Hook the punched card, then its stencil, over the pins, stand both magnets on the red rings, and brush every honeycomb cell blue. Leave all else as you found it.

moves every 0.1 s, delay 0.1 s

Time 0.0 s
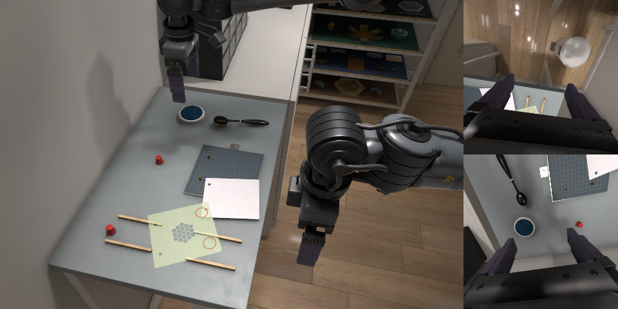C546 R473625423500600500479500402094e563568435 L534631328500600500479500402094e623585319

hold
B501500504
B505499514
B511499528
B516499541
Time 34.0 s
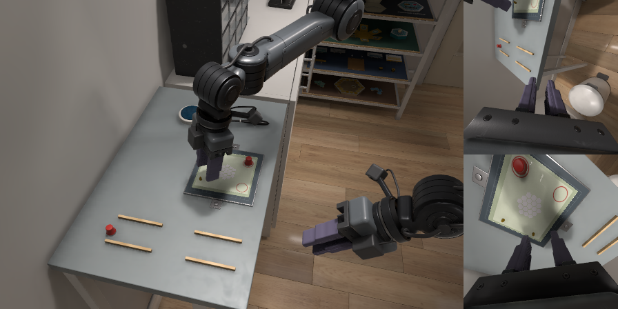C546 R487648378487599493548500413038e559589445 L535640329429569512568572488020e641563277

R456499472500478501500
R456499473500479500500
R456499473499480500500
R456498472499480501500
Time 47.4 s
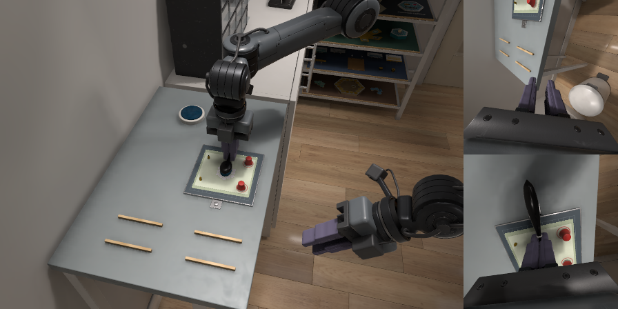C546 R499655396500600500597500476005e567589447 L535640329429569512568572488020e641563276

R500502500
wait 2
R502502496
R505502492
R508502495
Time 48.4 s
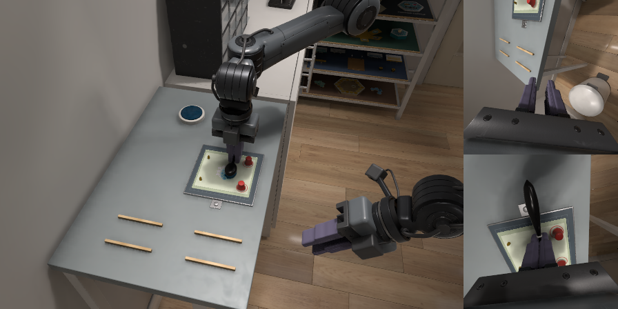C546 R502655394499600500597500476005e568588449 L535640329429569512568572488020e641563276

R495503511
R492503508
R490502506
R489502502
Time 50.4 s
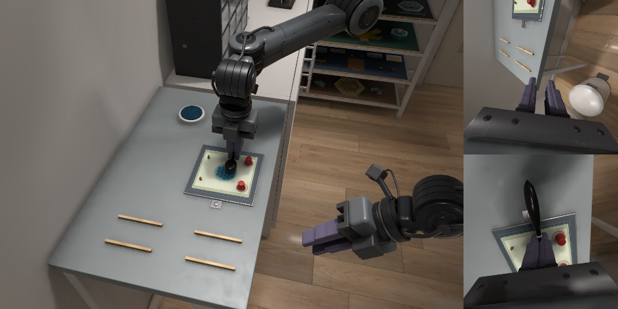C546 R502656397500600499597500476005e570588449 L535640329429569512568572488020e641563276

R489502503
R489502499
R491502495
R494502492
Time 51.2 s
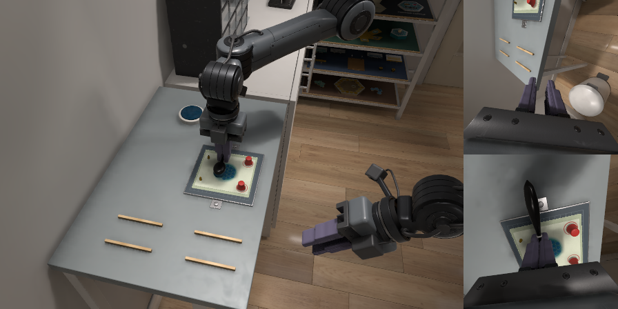C546 R496656394500600500597500476005e565589445 L535640329429569512568572488020e641563276

R512502497
R510502503
R509500507
R506492505
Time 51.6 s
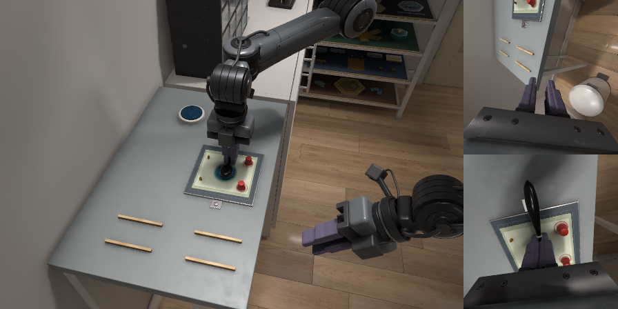C546 R500656393499600500597500476005e566589447 L535640329429569512568572488020e641563276

R502482502500501500500
R500478505499506501500
R501481512499512501500
R501490520499519502500
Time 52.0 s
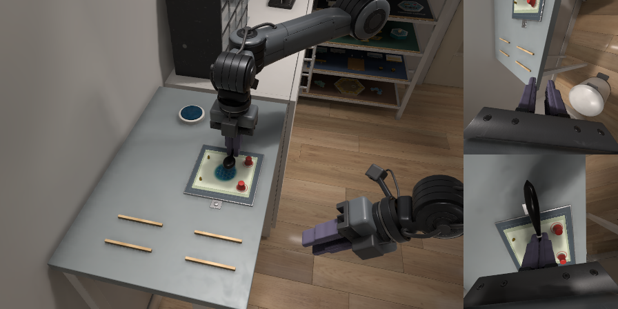C546 R502650395500600499597500474005e573588443 L535640329429569512568572488020e641563276

R500499525498526503500
R500503529497529504500
R501503530497530504500
R500503530497531504500
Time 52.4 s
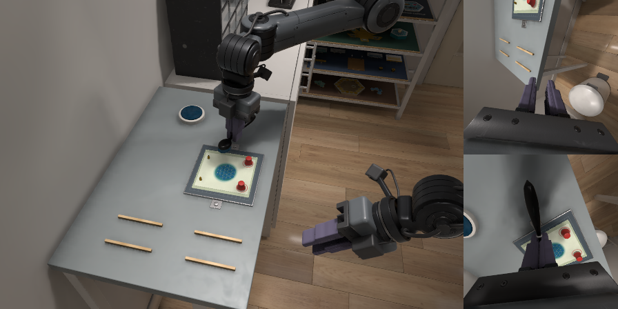C546 R502647406495600497580502440005e581585449 L535640329429569512568572488020e641563276

R500503530497532504500
R500503530497531504500
R501503530497530504500e514489520
R501503528498528504500e512490517
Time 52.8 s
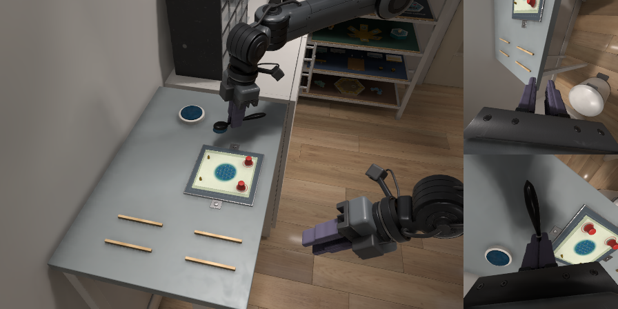C546 R502649419487599496542502409005e589581456 L535640329429569512568572488020e641563276

R500504524498524503500
R501511514498516502500
R500516508500508501500
R499510505500503501500
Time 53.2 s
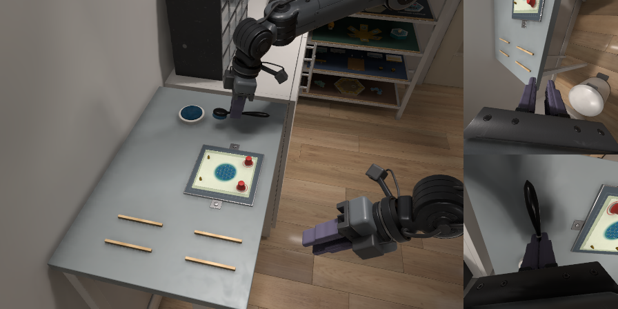C546 R502652429482598498508500400005e594578461 L535640329429569512568572488020e641563276

R500503501
hold
hold
R499505500
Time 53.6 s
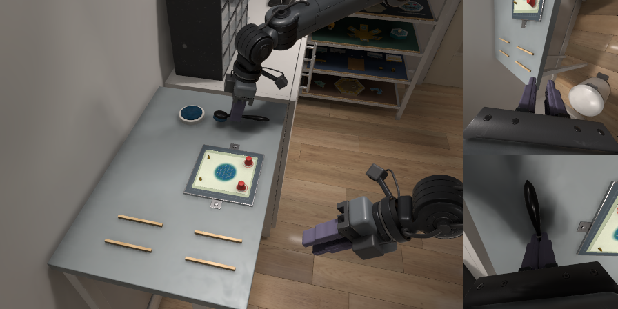C546 R502654430481598499505500400005e593577463 L535640329429569512568572488020e641563276

R500509500
R500509500
R500506500
R500503500
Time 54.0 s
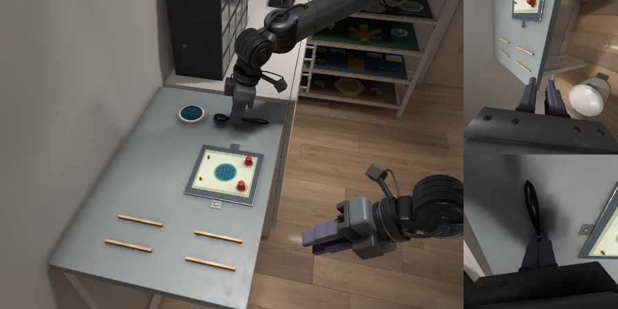C546 R502657430481598499505500400005e592577464 L535640329429569512568572488020e641563276

R500502500
R500502500
hold
R500501500500500501523
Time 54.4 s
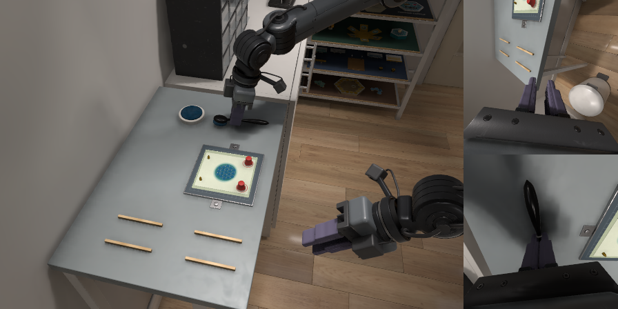C546 R502658430482598499505500400005e592578463 L535640329429569512568572488020e641563276

hold
hold
R500501500
hold
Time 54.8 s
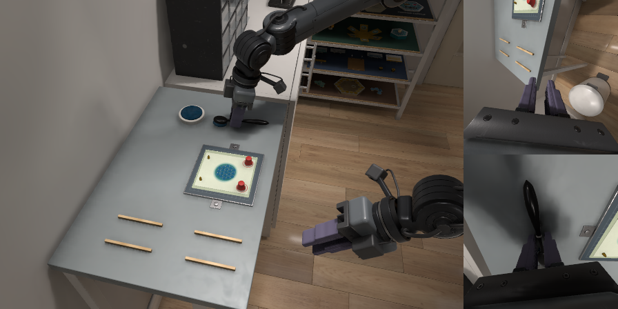C546 R502658430482598499505500400017e591578464 L535640329429569512568572488020e641563276

hold
R500498500
R500491500
R501484500
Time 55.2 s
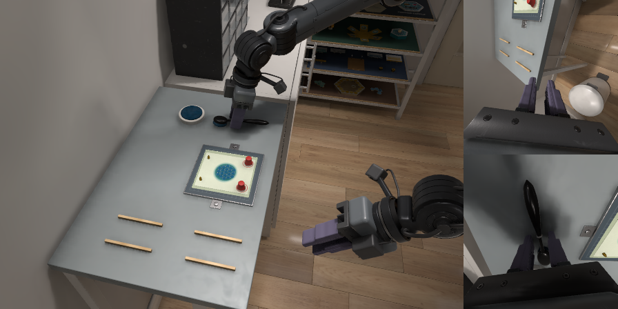C546 R502658430481598499505500400028e592577464 L535640329429569512568572488020e641563276

R503479500
R504476499
R508472497
R512470497
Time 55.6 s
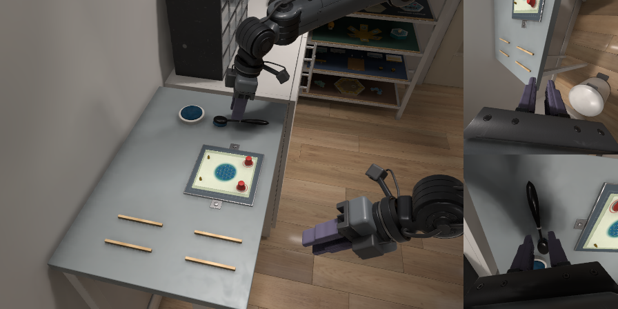C546 R503649430481598499505500400028e596576461 L535640329429569512568572488020e641563276

R512474498
R509481498
R504490498
hold
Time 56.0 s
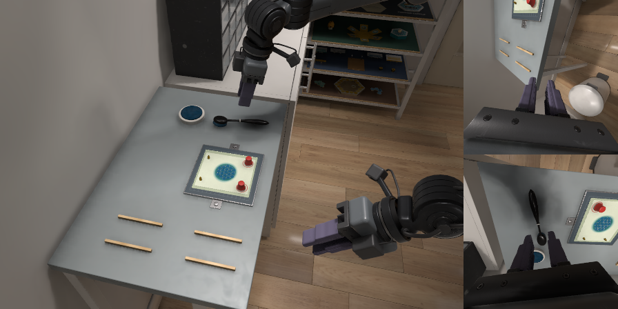C546 R508638429481598499505500400028e603573457 L535640329429569512568572488020e641563276

R500500500
hold
hold
hold
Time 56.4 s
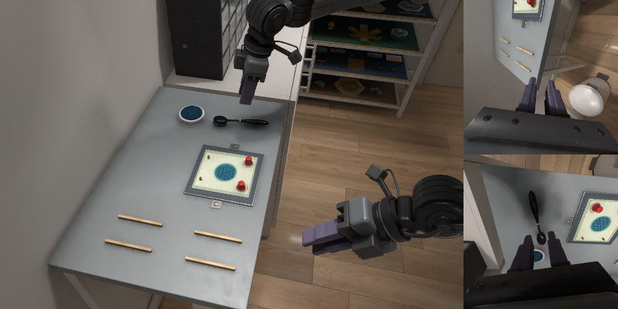C546 R508637429481598499505500400028e603573457 L535640329429569512568572488020e641563276

hold
hold
hold
hold
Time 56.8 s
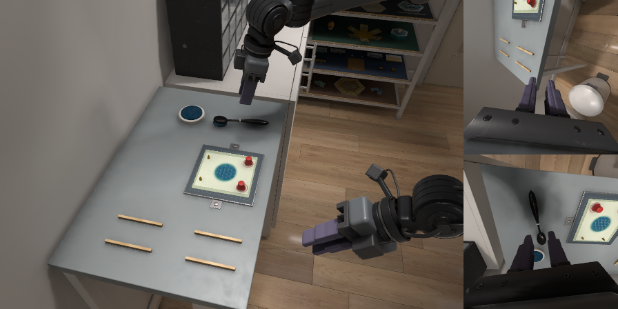C546 R508637429481598499505500400028e603573457 L535640329429569512568572488020e641563276

done
